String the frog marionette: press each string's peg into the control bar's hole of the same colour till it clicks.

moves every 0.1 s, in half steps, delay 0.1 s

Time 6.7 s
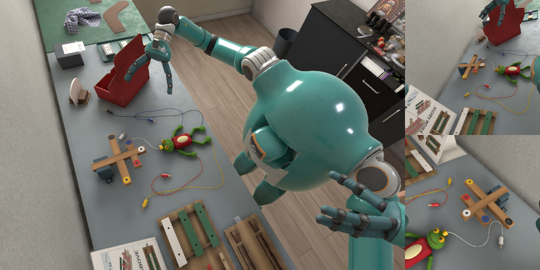C557 R465643389476561424403483516126t500425646i512574647m488574647e525651470 L576598282421529554561541568126t500575645i512426647m488426647e614652225

R430552496536502505500
R430552496536502505500
R428554496537502508500
R428554496535502507500
R428554496536502505500
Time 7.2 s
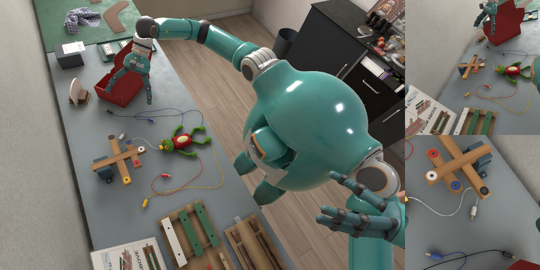C557 R448657388472580447404473511126t500425646i512574647m488574647e515637467 L576598282421529554561541568126t500575645i512426647m488426647e614652225

R427554498536502505500
R427552498536502505500
R427550498536500505500
R428548496536500505500
R429548497536500505500
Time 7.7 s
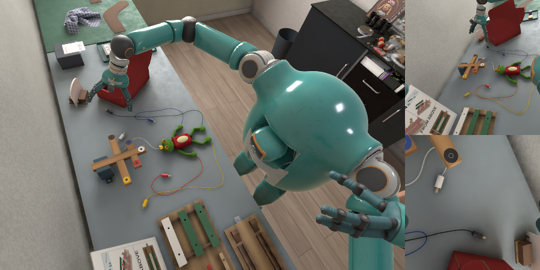C557 R425673390467593481406467501126t500425646i512574647m488574647e496633449 L576598282421529554561541568126t500575645i512426647m488426647e614652225

R432546501536500505500
R437542504536498505500
R440540506538498506500
R445538509538498506500
R451536515537498504500
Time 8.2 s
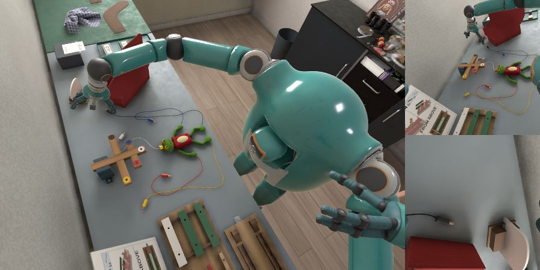C557 R407685394464592513407465488126t500425646i512574647m488574647e486637428 L576598282421529554561541568126t500575645i512426647m488426647e615652225

R460532520537498504500
R469532528536498505500
R482532534530498504500
R492530537527498502500
R501526533520498502500
